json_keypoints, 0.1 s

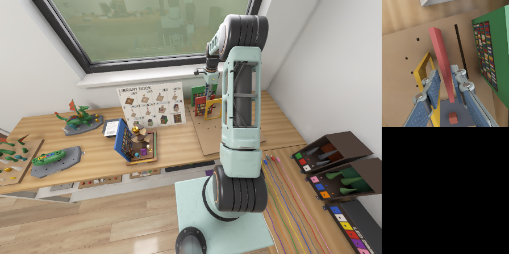R 620 -99 996, 0 0 -100, 100 8 0, 23. Base. Head -10 55. Camera -9 123 1570, 56 -10 -82, -17 -99 0
{"arm": {"points": [620.3, -99.0, 1115.7, 598.4, -100.8, 995.8, 641.3, -97.3, 995.6]}, "base": [0.0, 0.0, 0.000], "head": [-0.171, 0.962]}

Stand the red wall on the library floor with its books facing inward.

{"arm": {"points": [619.4, -98.8, 1099.7, 597.4, -100.6, 979.8, 640.3, -97.2, 979.6]}, "base": [-0.1, 0.0, 0.000]}
